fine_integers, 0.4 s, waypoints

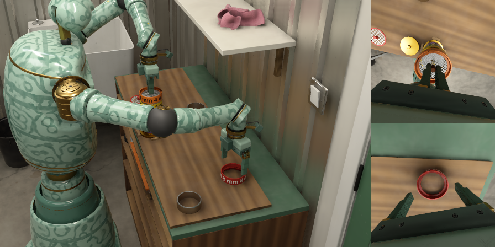R 597 -366 77, -1 -1 -100, 27 -96 1, 104. L 386 3 209, 0 0 -100, 2 -100 0, 12. Base. Camera 76 -1545 1076, 23 80 -55, 96 -28 0
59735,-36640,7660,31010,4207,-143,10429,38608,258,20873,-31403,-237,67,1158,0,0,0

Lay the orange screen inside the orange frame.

59740,-36643,7656,31011,4206,-143,10428,38666,244,20325,-31409,-234,54,0,-3,-4,-2
